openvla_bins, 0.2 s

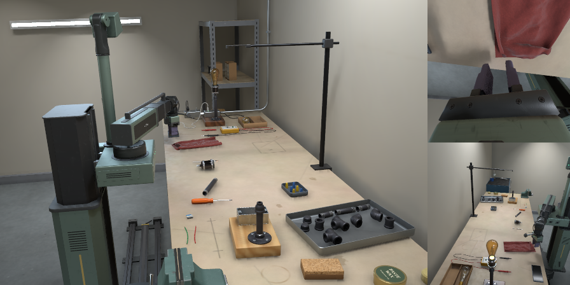R -240 -60 2336, 4 96 29, 47 24 -85, 28. Base. Camera 705, -3 -95 -30

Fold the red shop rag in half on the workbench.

129 129 124 127 109 122 75 128 128 128
